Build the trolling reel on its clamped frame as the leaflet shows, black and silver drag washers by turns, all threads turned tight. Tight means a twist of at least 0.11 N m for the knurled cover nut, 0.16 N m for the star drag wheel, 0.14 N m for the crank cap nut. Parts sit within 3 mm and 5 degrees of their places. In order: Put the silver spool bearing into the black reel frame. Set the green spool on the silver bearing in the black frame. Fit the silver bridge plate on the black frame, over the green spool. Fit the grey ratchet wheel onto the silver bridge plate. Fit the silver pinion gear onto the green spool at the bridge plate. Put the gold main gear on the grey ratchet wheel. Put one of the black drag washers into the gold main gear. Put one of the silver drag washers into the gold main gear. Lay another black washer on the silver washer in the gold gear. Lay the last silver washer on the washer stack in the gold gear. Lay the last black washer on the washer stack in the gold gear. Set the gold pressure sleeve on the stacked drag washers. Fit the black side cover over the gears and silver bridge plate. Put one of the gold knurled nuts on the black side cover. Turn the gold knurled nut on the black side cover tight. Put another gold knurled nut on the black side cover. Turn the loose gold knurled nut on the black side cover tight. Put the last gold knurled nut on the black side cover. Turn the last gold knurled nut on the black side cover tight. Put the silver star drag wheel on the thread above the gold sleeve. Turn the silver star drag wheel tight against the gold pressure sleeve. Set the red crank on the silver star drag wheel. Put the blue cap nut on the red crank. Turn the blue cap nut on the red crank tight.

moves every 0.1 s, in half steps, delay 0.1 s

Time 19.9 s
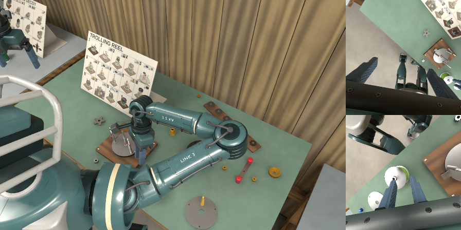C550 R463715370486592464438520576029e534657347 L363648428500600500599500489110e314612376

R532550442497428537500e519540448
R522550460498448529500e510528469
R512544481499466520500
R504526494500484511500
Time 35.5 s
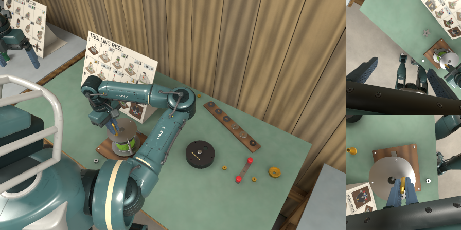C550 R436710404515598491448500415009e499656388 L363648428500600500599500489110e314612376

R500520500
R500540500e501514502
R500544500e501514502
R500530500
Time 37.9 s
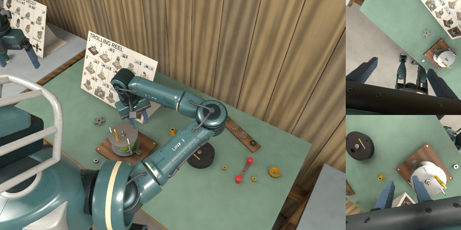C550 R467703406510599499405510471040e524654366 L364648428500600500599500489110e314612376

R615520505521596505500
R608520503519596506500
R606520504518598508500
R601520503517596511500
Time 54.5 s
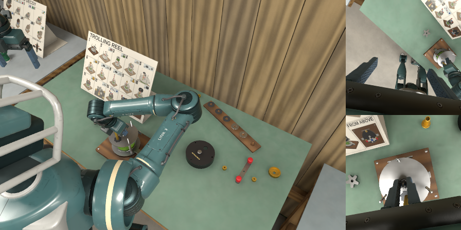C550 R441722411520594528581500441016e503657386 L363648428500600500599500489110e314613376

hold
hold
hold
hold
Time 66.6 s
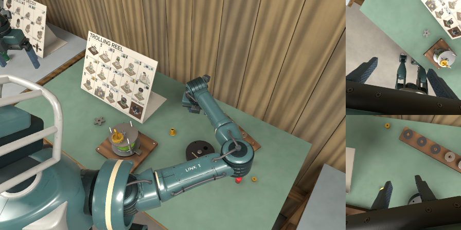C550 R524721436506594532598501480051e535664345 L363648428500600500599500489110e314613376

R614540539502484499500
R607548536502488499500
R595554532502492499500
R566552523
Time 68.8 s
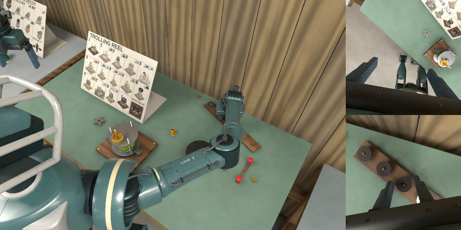C550 R552745446503594534600500490036e530674357 L363648428500600500599500489110e314613376

hold
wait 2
R500496500500500500490
R497480499
R490458497
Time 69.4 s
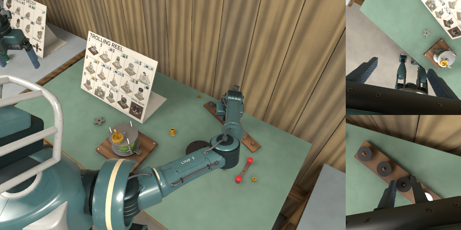C550 R551743446503594534600500490032e530674357 L363648428500600500599500489110e314613376

R465442487499502498500
R439436478499504498500
R412440470500506500500e518466455 Le501500502
R397446463499508503500
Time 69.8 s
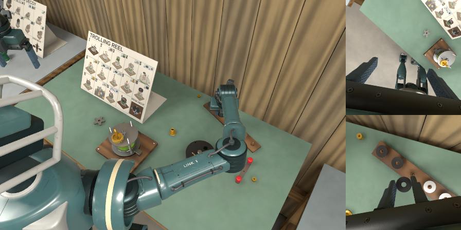C550 R539730441505594534599499488032e534667349 L363648428500600500599500489110e314613376

R390454461498510501500
R390458461498510501500
R386458461498510501500
R386460461498512501500
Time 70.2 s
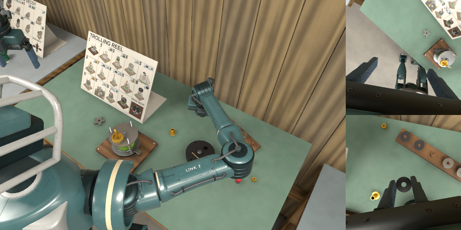C550 R516721433507594533598500481032e536664344 L363648428500600500599500489110e314613376

R386462461498512501500
R383464460499512503500e490478525
R384464462501512502500
R382464462500512500500
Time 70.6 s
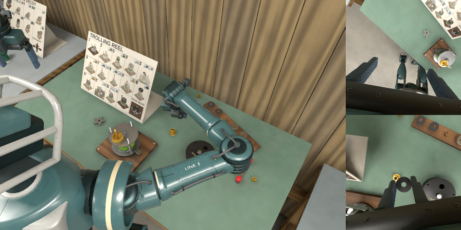C550 R492713424510594533596500472032e534660348 L363648428500600500599500489110e314613376

R384466462498512501500
R381468460498512501500
R384470462498510501500e456462571
R384472462500510500500
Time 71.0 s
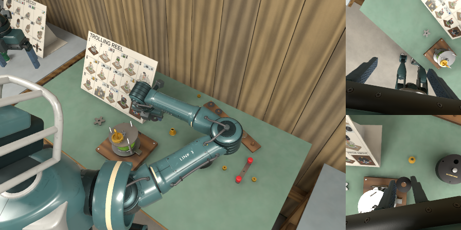C550 R468706416512594532593500464032e526654362 L363648428500600500599500489110e314613376

R384474462500510500500
R384480462500508500500
R396490466501506502500
R413502472501504502500e428478554
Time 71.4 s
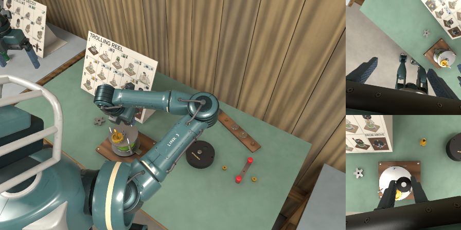C550 R444702408515594532591500458032e510647378 L363648428500600500599500489110e314613376

R446514481498504501500
R471520489
R489516498
R496506499501500502500
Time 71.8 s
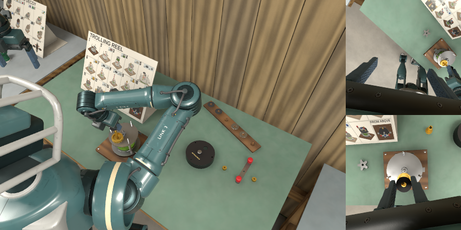C550 R436705405515594530590499457032e502646384 L363648428500600500599500489110e314613376

R500500500
hold
R500502500
R501516502
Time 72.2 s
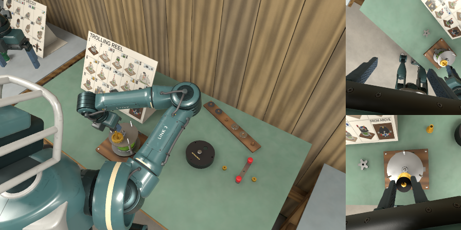C550 R436705405515594531590500457032e502647384 L363648428500600500599500489110e314613376

R499534503
R500546500
R499550498
R500548500
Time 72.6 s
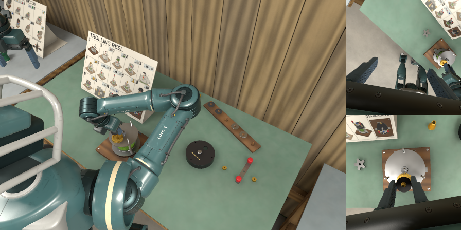C550 R436714405515594531590500456032e502651385 L363648428500600500599500489110e314613376

R500542500
R500524500
R500508500
hold
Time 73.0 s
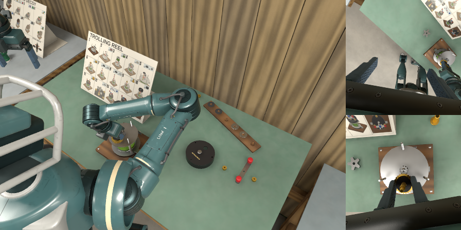C550 R436719405515594531590500457032e502655386 L363648428500600500599500489110e314613376

hold
R500500500500500500514
hold
hold
hold
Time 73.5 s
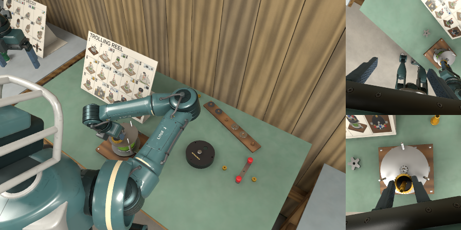C550 R436719405515594531590500457046e502655386 L363648428500600500599500489110e314613376

R500484500
R500458500
R500436500
R502428499e505458485
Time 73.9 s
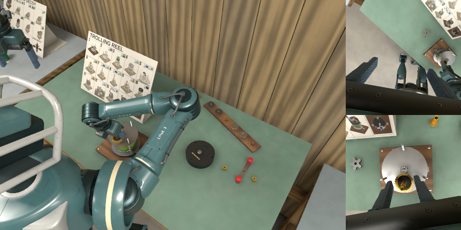C550 R436713405515594531590500457046e502651385 L363648428500600500599500489110e314613376

R520438503e521464475
R551456507500498500500
R585478512498496501500
R614496516499494498500
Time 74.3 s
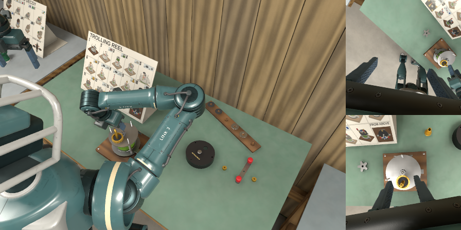C550 R443702406514594531591500458046e512647377 L363648428500600500599500489110e313613376

R630510518499492498500
R631518516500490500500
R634524517500490500500
R634526517500490500500
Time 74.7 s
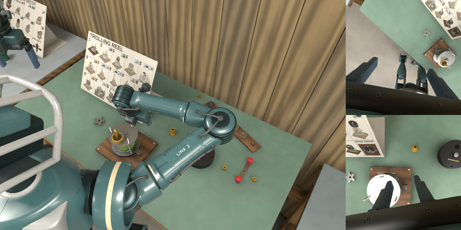C550 R470704410512594532593500463046e531656355 L363648428500600500599500489110e313613376

R634528517499488498500
R631528516499488498500
R630528517499488498500
R630530517500488500500
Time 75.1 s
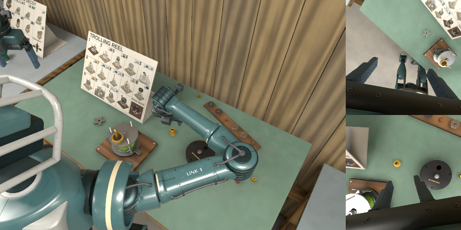C550 R498710414510594532596500471046e538664335 L363648428500600500599500489110e313613376

R630532517500488500500
R630534517502488499500
R628534519501488497500
R628536517499488498500
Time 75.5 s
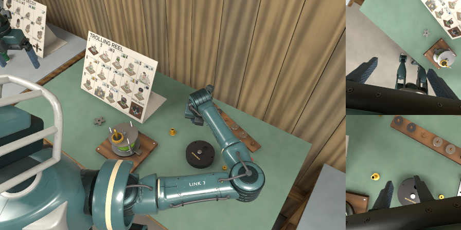C550 R526717418507594533598500479046e539666327 L363648428500600500599500489110e313613376

R624538519500490500500e499498509 Le500502500
R624542519502490499500
R618544519502492499500
R603552514500492500500
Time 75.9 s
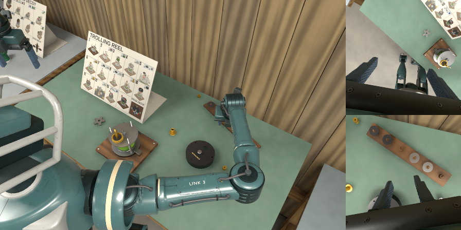C550 R553726421504594533599500487046e539667331 L363648428500600500599500489110e313613376

R575550513502494499500
R539544509
R515530507
R503514503
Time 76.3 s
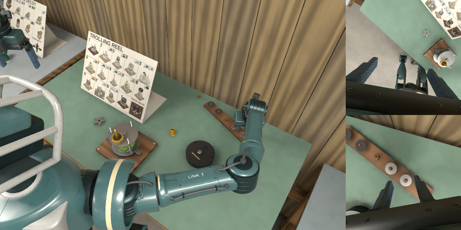C550 R567736423503594534599500490046e538669337 L363648428500600500599500489110e313613376

hold
hold
R499498503
R498510501
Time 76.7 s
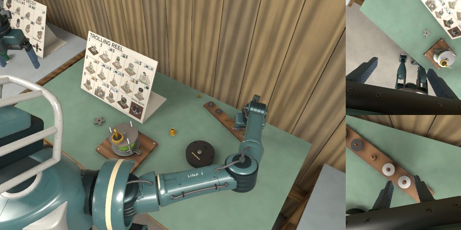C550 R567736423504594534599500490046e538669337 L363648428500600500599500489110e314613376

R497530499
R497542499
R498538501
R500526500
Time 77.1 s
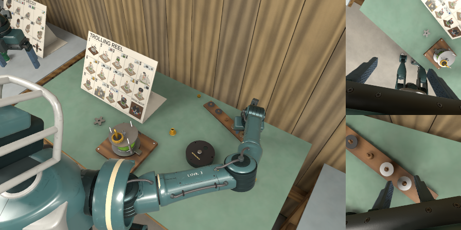C550 R566743423503594534599500490046e537671338 L363648428500600500599500489110e314613376

R499512498
hold
R500500500
hold
R500500500500500500481
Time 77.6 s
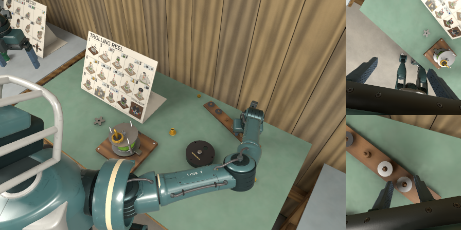C550 R567745423504594534599500490046e537671339 L363648428500600500599500489110e314613376

hold
hold
hold
hold
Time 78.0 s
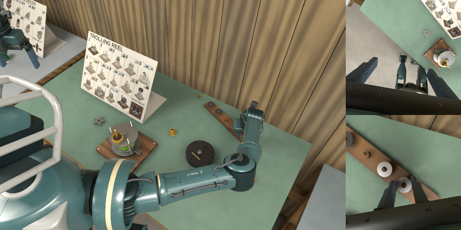C550 R566745423504594534599500490032e537671338 L363648428500600500599500489110e314613376

hold
R500500500500500500490
hold
R498488501
R496468499
R475448496
R442436492500502500500
R409436489500506500500
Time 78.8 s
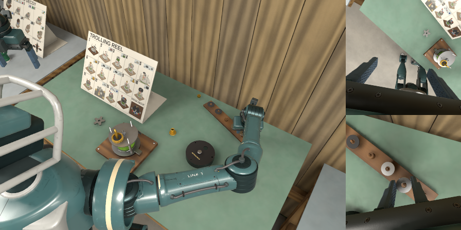C550 R563737423504594534599500490032e538669333 L364648428500600500599500489110e314613376

R388442485498508501500
R379450484498508501500
R377454483498508501500
R375458484498510501500
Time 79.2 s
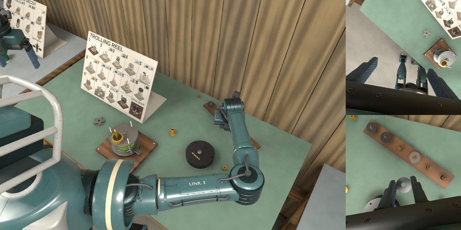C550 R539726419506594534599499484032e539667326 L363648428500600500599500489110e314613376

R375460484498512501500e498490511
R371462485501512502500e496484523
R370464483501512502500e495484538
R370466483498510501500e492480554
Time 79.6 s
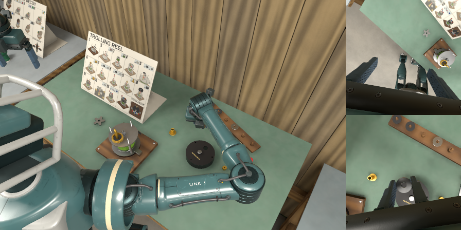C550 R513717416509594533597500476032e539665330 L363648428500600500599500489110e313613376

R370466483498510501500
R373466485498512501500
R373468485500512500500
R371468485501510502500
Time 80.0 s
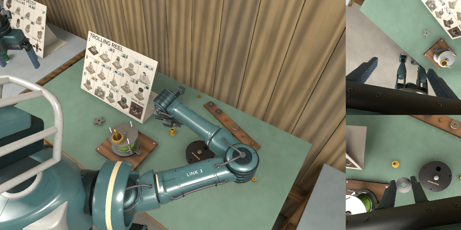C550 R486710412511594532595499468032e534659347 L363648428500600500599500489110e314613376

R370470483501510502500e445456605
R369472484500510500500e428450611
R370476483500510500500e412452609
R377484485499508503500e407464596
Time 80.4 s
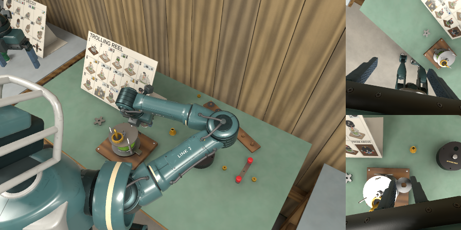C550 R459703408514594532592499461032e519650370 L363648428500600500599500489110e314613376

R391494487499506503500e408472580
R416506490501504502500
R447518494
R475522496500502500500
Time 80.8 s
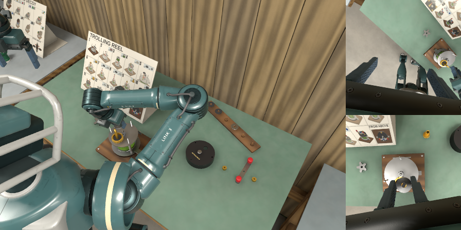C550 R438703405515594531590500457032e503646383 L363648428500600500599500489110e313613376

hold
hold
hold
hold
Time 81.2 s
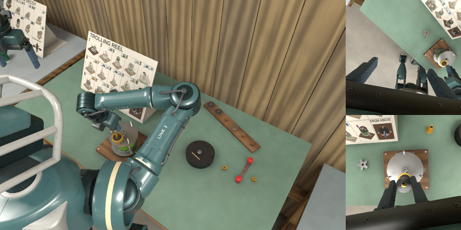C550 R436705405515594531590500457032e502647384 L363648428500600500599500489110e313613376

R501516502
R501534502
R500546500
R498550501
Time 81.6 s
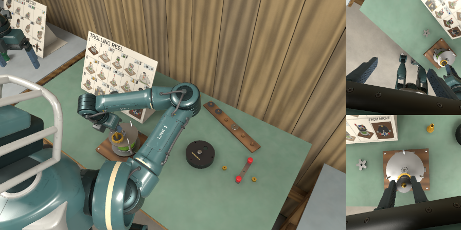C550 R437710405515594531590499457032e502650385 L363648428500600500599500489110e313613376

R500548500
R499542498
R499526498
hold
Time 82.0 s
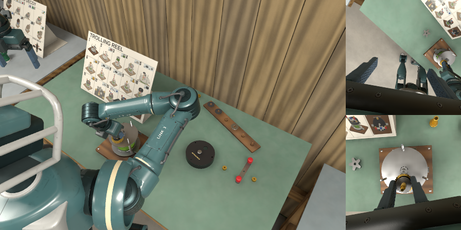C550 R436719405515594531590499457032e501655386 L363648428500600500599500489110e313613376

hold
hold
R500500500500500500514
hold
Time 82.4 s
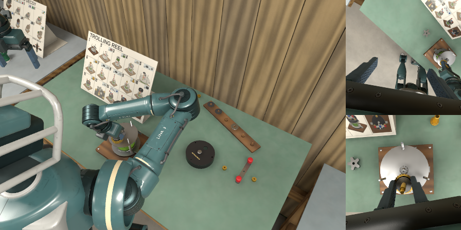C550 R436719405515594531590500457033e501655386 L363648428500600500599500489110e313613376

hold
hold
R501486502
R501462502
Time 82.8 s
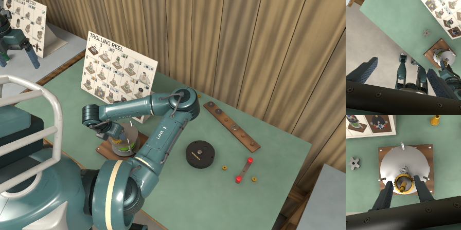C550 R436719405515594531590499457046e501654386 L363648428500600500599500489110e313613376

R500440500
R500430500e503458486
R513436506
R533454516
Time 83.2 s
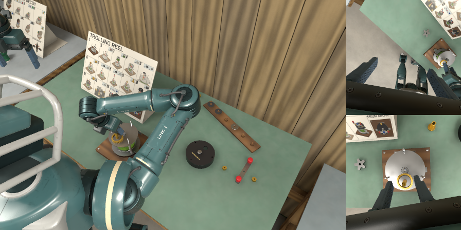C550 R437707406515594531590500457046e503647383 L363648428500600500599500489110e314613376

R562474529
R590494542
R606508551500498500500
R611516553
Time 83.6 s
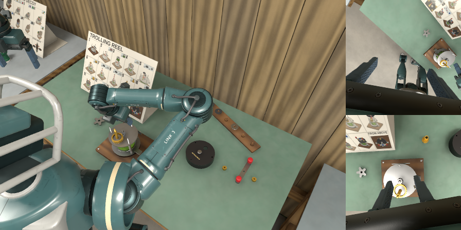C550 R451702412515594531590500457046e516650373 L363648428500600500599500489110e314613376

R615520554499498498500
R614524554499496498500e547524442
R611526553e538520448
R611528553502498499500e530520455
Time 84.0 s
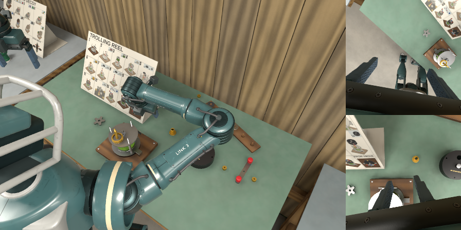C550 R475707424514594530591499459046e527656361 L363648428500600500599500489110e313613376

R611530553502496499500
R609530554
R608532552500498500500
R608534552500496500500
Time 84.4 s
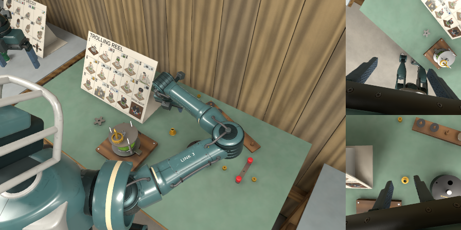C550 R498713436514594531592500461046e531660355 L363648428500600500599500489110e313613376

R609534554
R607536553502498499500
R604540551502498499500
R604544551502496499500
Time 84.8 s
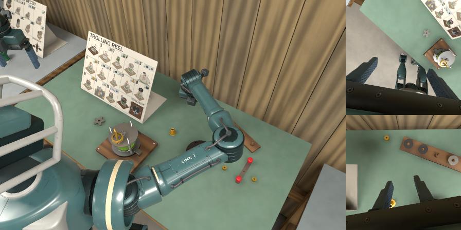C550 R522721447513594531593500463046e530664357 L363648428500600500599500489110e313613376

R594550549e475516543
R579554541e474520546
R554550531
R528544518500498500500
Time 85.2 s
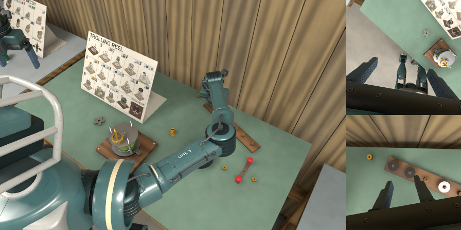C550 R541732456513594532593500464046e525669366 L363648428500600500599500489110e314613376

R510528509
hold
hold
R498500501
